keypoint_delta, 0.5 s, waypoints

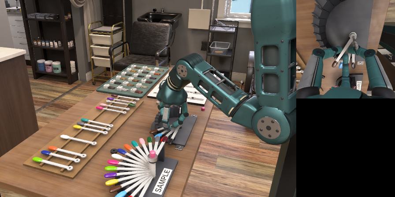R 75 462 801, -2 100 5, 57 5 -82, 16, tips 0 -20 151, 13 8 150, -12 7 150. Base. Camera 1401, 0 42 91, 100 0 0

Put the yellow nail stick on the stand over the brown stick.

R499492500497499505505499493t500499501i502502501m497502501 B500500500
